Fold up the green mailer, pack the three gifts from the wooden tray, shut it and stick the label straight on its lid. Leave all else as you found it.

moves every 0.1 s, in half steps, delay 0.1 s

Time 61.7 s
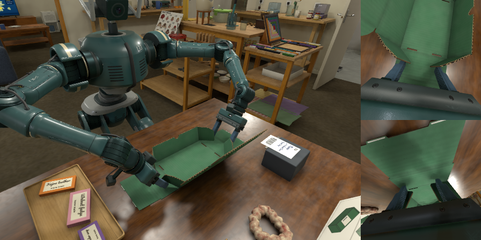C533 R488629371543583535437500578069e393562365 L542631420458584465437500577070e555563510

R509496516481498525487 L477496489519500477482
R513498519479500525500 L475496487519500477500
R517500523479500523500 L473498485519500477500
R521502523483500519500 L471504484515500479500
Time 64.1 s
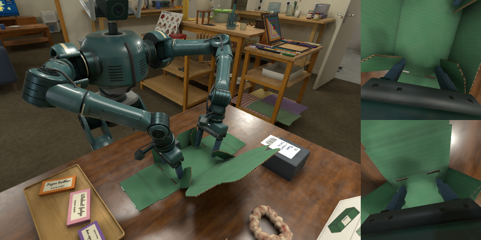C533 R499632383519597516437500578075e418551371 L529634411482597484436500577075e547552488

R469492476489498513490 L532494526509500487490
R460492468489500515490 L540494532511500485490e496474506
R454492462489498515500 L546492538511502485500
R452492461489482511500 L546490538509518485500
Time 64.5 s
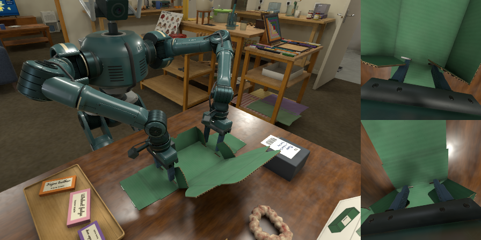C533 R492630377510599508437500577059e417547371 L536632417491599491436501577057e547548490

R454490464490464507510 L546490538507536488510
R458492468494440502500 L544492534501560490500
R464492470496422500520 L540492530498578494519
R468494470498410498500e465506492 L537494526498590494500
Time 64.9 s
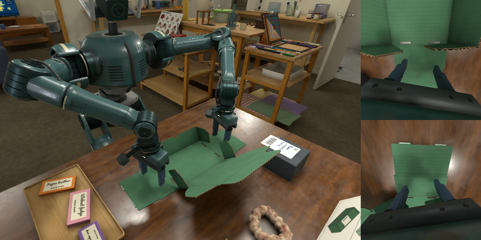C533 R483629370505600504419502559066e411546370 L544631424496600496458502591067e548546495

R474496467498404496511 L539496518498596494510
R484502459498398494500 L544502506498602494500
R493508452498394494504 L548508495496604494504e504522500
R499514454498402496500 L545512489496596494500e502522494
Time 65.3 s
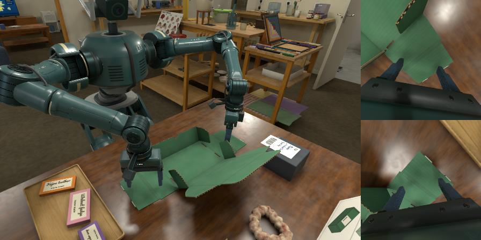C533 R478628361505600504401505484090e404549368 L554630428496600496535505594089e551550500

R502518462498418496500 L537516490498582494500e499520488
R505520478498448496500 L522520493498554496500
R503518490500474498500 L510520495498526498500
R502510498 L502512498
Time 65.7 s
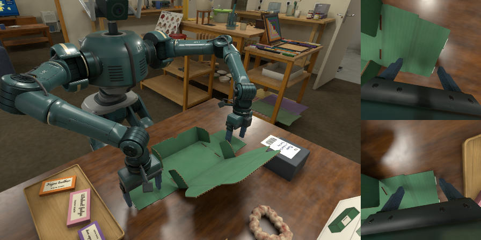C533 R478632354505600504421506438090e405554367 L560634426495600496576506565089e551554498

hold
hold
hold
R500502500
R498506500 L504506498500502500500
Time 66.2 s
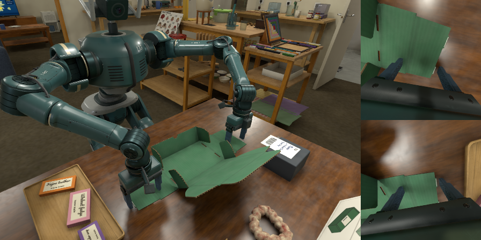C533 R478633354505600504423506437090e406555367 L561635426495600496577506564089e551555498

R496510502500502500500 L506512494
R498510502 L502512494500502500500
R500508502500502500500 L498508496
R502508504 L496506496
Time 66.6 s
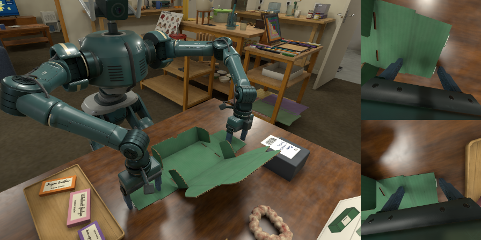C533 R478633354505600503422506437090e405555367 L561636425496600496578506563090e551556497

R504506506 L494504494
R506504508 L492504492
R509504510 L489504491
hold
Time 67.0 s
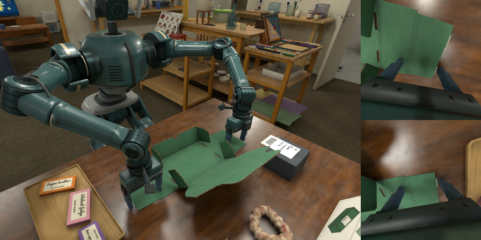C533 R479634354504600503422505438091e406555367 L561636425496600496578505563090e551556496

R504502506 L496502496
hold
hold
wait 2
R502500504 L498500498
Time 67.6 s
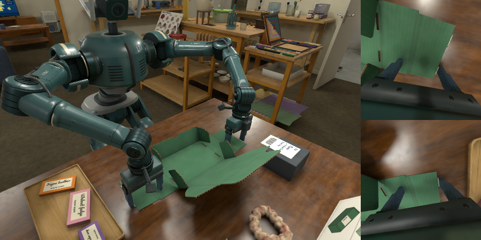C533 R479633355504600503422506438091e407555367 L560636424496600496578505563090e551556496

L498498498
R502496504 L498496498
R502490504 L496490498
R504484504 L496484498
R506474504502500498500 L494474496498500504500
R508462506504500494500 L492464494496500506500
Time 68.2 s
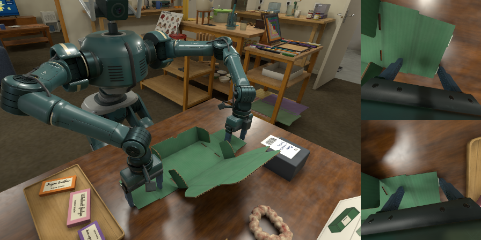C533 R479632355504600504422506438091e406554367 L560634424496600496578506563090e551556496

R515448511507500490500 L487450491492500508500
R519440515511500485500 L481438487489502513500
R525432519515500481500 L475432483487502519500
R531430522517500479500 L469430480485500523500
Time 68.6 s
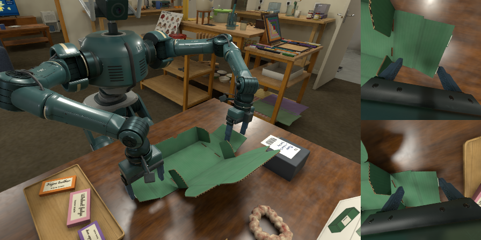C533 R480624356509599507422511438091e403552367 L559626423492599493577511562090e551553499

R538432528517498479500 L463432474483500523500
R542434532517500479497e498488502 L458436470483500521497e498486506
R546440536515500479500e504490502 L454442466485502519497
R550448537513500481491e512490503 L450450463485502519491
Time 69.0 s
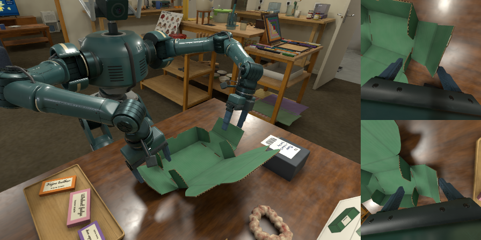C533 R486610361522596518425528440090e401549367 L553612418478596482575528560090e551550501

R552464539513500485500 L448462459487500517500
R552476539511500487486 L448476459489500515486
R550490539509500487500 L448490459491500513500
R550502537507500490484 L450502463493500510484
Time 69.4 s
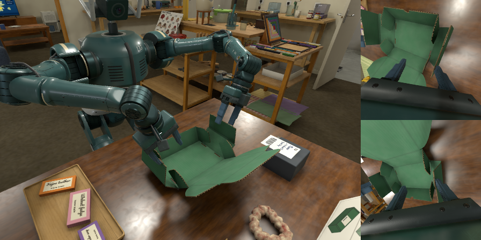C533 R497600369533591527429542444075e405548368 L543602410467591473571542557074e550549498

R548514537506500494500 L452514463494500506500
R544520534504500496494 L456520466496500504495
R531518522 L469520476
R513512509498500500504 L487512489502500498503
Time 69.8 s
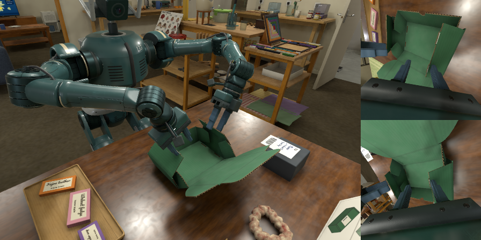C533 R508601378538587531432549446050e412551369 L531603401462587469568549554051e549551493

R483498485494500506500 L517498513506500494500
R454488464491500513506e480474501 L546488536509500487506e503474518
R433486446485500519500 L569486552513500481500
R418490438481500523500 L580490562517498477500
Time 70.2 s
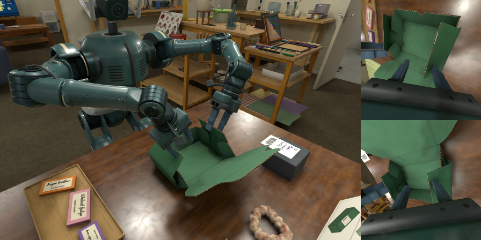C533 R505601376535590528430544444059e411549369 L534603403466590472570544556059e549549493

R412498433477500523500 L582496566521494477500
R408500429473502520500 L572500562523486479509
R406506425458504508500e420476500 L537500546525460485500e495468514
R406512427446506493500e392480504 L498502530524432493511e490462505
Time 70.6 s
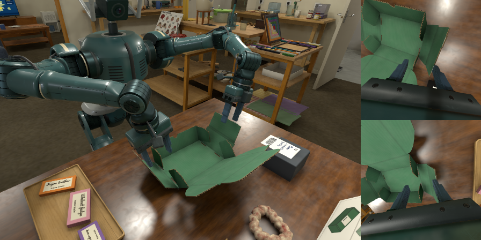C533 R487600362521597512424523439059e402544369 L550602417481597484573524564067e549545499

R408514431437506481500 L469500514520410497500
R416518437435506476500 L456506502518398501513
R439528455449504479500 L459516486516398505500
R460540472467502486500 L472526471517402509514e475490447
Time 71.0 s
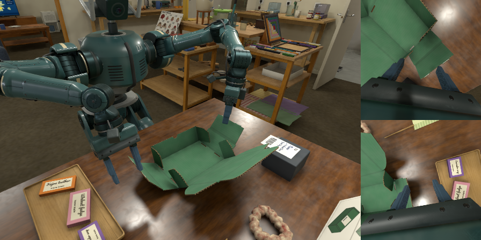C533 R468603347531590469422505437059e377544370 L546603421492599493523509597087e547537499

R481554485484502495500 L486536457519408511500
R494564494494500498500e498532494 L493540448517416509509
R500556500e506532492 L498536456514432507500
R498540500 L498526468510450505500
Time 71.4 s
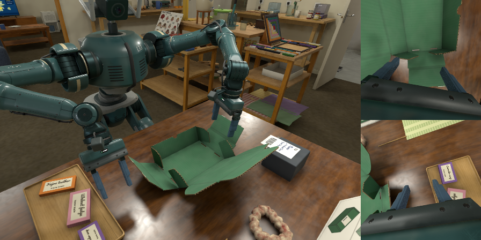C533 R463612343536582455422500438059e370550370 L542608414490599500464497593105e541538485

R498518500 L499514482504474504500
hold
L500500500500500500500
L500498500
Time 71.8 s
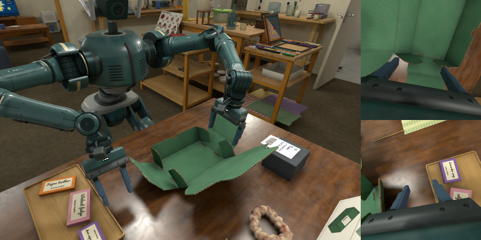C533 R463619343536582455422500437059e370553370 L542613408486599503438489577107e539542479

hold
hold
L498508502498500498500
L494518506
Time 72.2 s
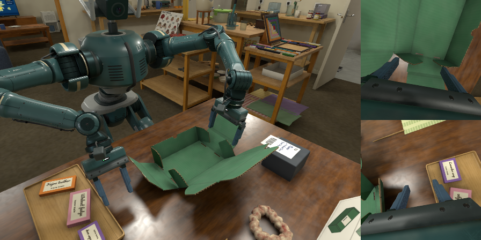C533 R463619343536582456422500437059e370553370 L542613408487599503438489578107e539542479

L487524513498500498500
L481522519496500498497
L475514523494500496500
L473512528496500496485
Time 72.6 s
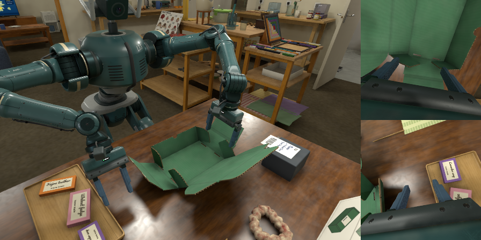C533 R463619343536582456422500437059e370553370 L540617410488599501438492578107e541541482

L479514521496500496500
L487516513496500496481
L492514504494500496500
L494516502494500496478
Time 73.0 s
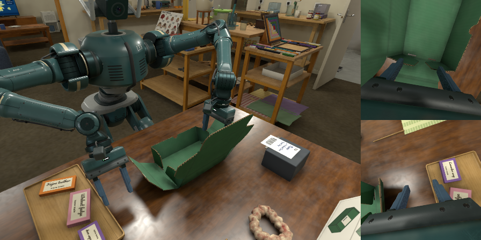C533 R463619343536582456422500437059e370553370 L536618414493600495437499578083e542538487

L496520500494500494500
L498522500492500492480
L496522502494500494500
L496520504496500496489
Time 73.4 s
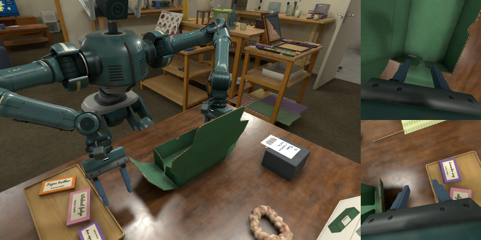C533 R463619343536582456422500437059e370553370 L535620414497599490437506578049e543537488

L496520504
L498516504
hold
hold
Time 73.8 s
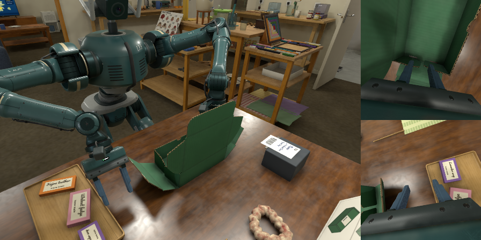C533 R463619343536582455422500437059e370553370 L535621414499599487437510577037e543536489

R512502507
R525500517500498500500
R537490526
R544480532504498496503
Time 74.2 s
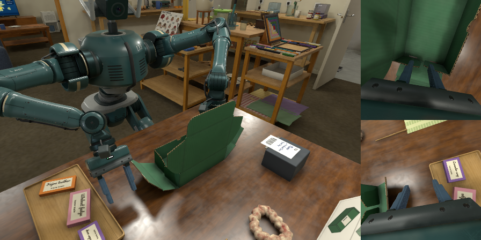C533 R466619345536582456423500437059e373553369 L535621414499599487437510577037e543536489

R548472535509498487500
R548468537517498477504
R548478537526500466500
R546490538534500460512
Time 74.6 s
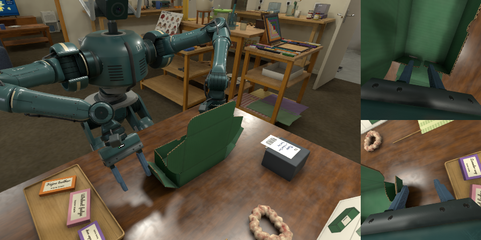C533 R475613352544581462424511436066e377552368 L535621414499599487437510577037e543536489

R544502536534500460500e480524501
R542508532530500462513e490522501
R540514532526500468500
R538518530523500475500
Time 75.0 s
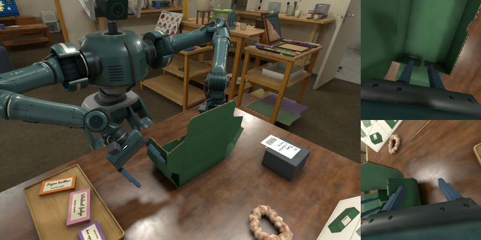C533 R485613361568571482433550444088e374556368 L535621414499599487437510577037e543536489

R538518530517500481500
R536516528511500485488
R534510526
R529506524500500500475
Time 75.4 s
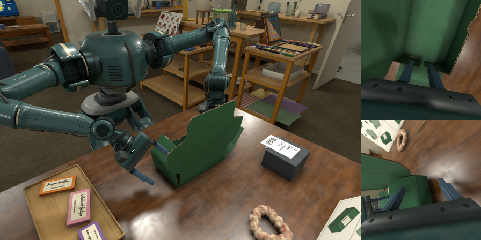C533 R492616367577563490441564451083e377562367 L535621414499599487437510577037e543536489

R525504521496500506500
R523504519491500513485
R521508517481498523500
R519514515472498534500e576468496
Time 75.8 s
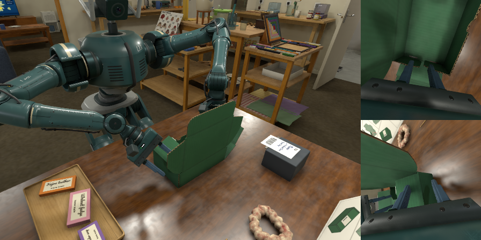C533 R498616371574566486438559449054e384562366 L535621414499599487437510577037e543536489

R519520513464498544500e598460501
R513524511463500548500e611458510
R508532508463500548500
R504536502466500544495 L498516504
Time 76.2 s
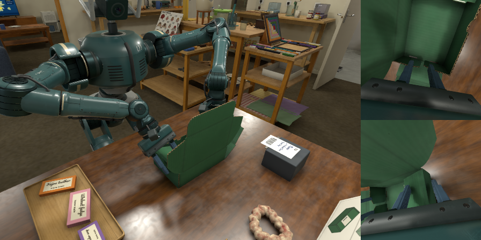C533 R501620374553579469426525438054e402555366 L535621414499599487437510577037e543536489

R500540498476500531500
R498540498487500519489
R494530494494500508500
R492516492498500502490
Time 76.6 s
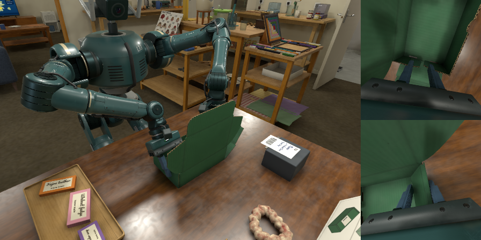C533 R501628374537582456423501436039e417554370 L535621414499599487437510577037e543536489

R490506493
R492500494500500502490
R494498492500500502487
R493496490500500500490
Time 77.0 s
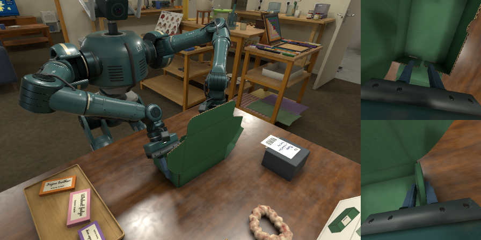C533 R499629373537582456423500436019e416554369 L535621414499599487437510577037e543536489

R494498492500500500491
R496500494498500500493
R498500496498500500495
R500498498500500500495
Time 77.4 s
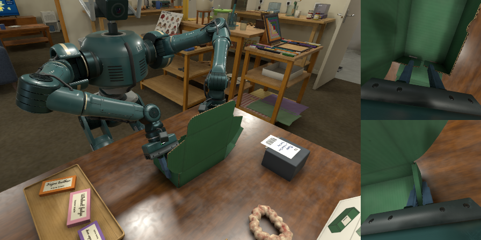C533 R498629372536582456423500436009e414554369 L534621414499599487437510577037e543536489

hold
hold
R500506498
R500512498
R500520498
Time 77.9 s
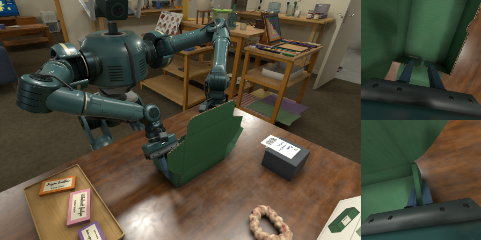C533 R498629372537582456423501436009e415554369 L534621414499599487437509577037e543536489

R500530498
R500538498
R500544498 L500516504502502502503
hold
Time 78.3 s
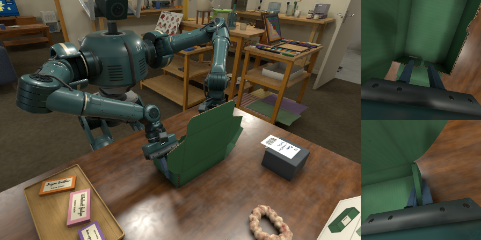C533 R498629372537582456423501436009e415555369 L534621414499599486437510577037e543536489

L498512504504500502511
R498536498 L496506506508498504500
R498528496 L494500508510498507511
R498520496 L497486510510500507500
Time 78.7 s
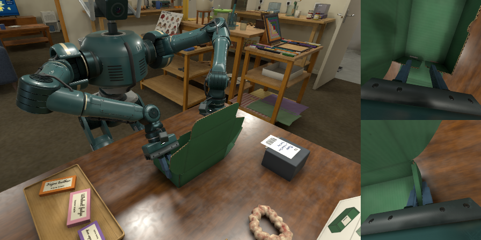C533 R499629372538581456424500436009e415555369 L534620414498599488437508577051e543536489

R498512496 L497474514510500507504
R498510496 L505454518506500504500
R498508496 L513442523502506498500
L528448527493524490500
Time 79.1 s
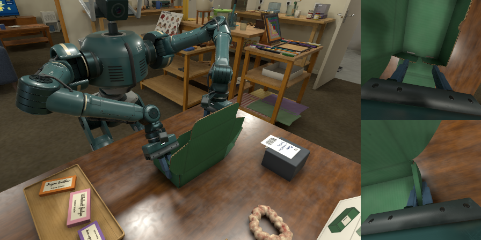C533 R499629372538581456423501436009e414555369 L534614417494600494436501577060e543535491

L544462530489542481500
L558478533488558473500
L564486531488568467500
L566490530490570463500
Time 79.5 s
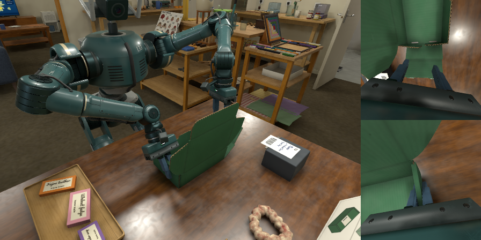C533 R499629372538581456423501436009e414555369 L544605425506599486468515593060e545531503

L566490530492570458500
L566494528494570456500e518524569
L568500528498570456500
L568506526500570456500e518542565
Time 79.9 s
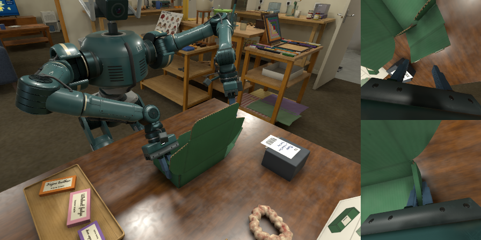C533 R499629372538581456423501436009e414555369 L558604431523593472524522594060e549534517

L565510522501566454500e514542563
L561520521502558456500e509542554
L551530517502550462500e509548546
L533550512503532476500e507542526
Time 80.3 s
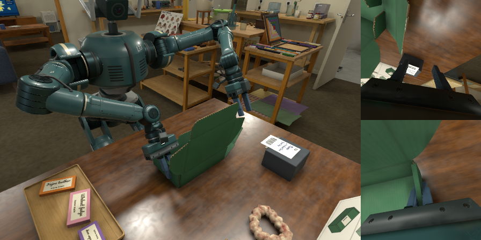C533 R499629372538581456423501436009e414555369 L571607436535584459569507572060e551542530

L516564505501514488500e506530506
L506562500e506522496
L502546500e506518492
L500526500500500500500
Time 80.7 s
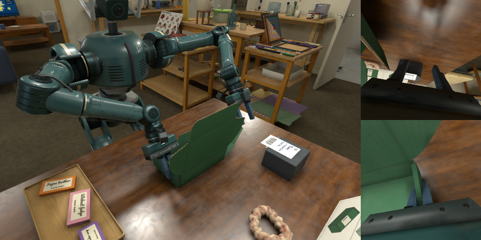C533 R499629372538581456423501436009e414555369 L574618437537582456577500564060e553550533

hold
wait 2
R498514498500500502504
R498520498
R498532500
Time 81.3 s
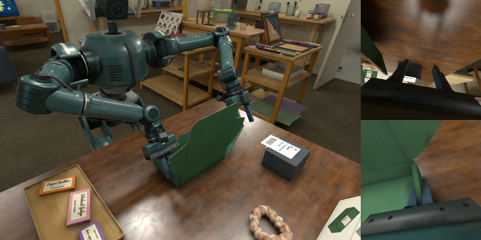C533 R499629372538581456423501436009e414555369 L574620437537582456577500564060e553551532

R498542500
R498550500
R496552498
R496548498
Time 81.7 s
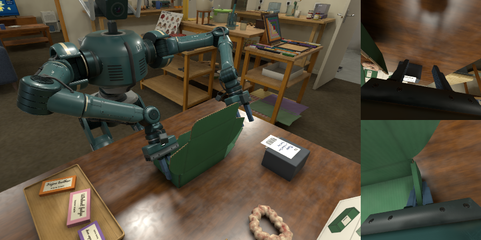C533 R499630372538581455424500436010e415556369 L574620438537581455577500564060e553551532

R496548498502502502504
hold
hold
hold
